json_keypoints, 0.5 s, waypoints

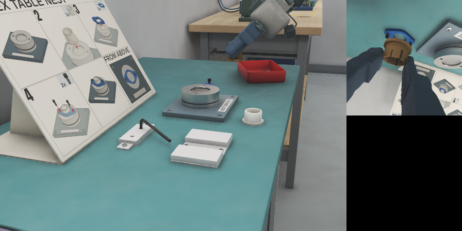R 578 36 110, 59 36 -72, -51 86 1, 34. Camera 19 829 297, 65 -67 -35, -72 -69 -2
{"arm": {"points": [506.8, -7.5, 196.7, 591.9, 12.3, 110.0, 564.0, 59.1, 110.5]}}

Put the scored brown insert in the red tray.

{"arm": {"points": [518.0, -143.2, 173.4, 603.1, -156.5, 86.8, 598.1, -111.8, 86.7]}}
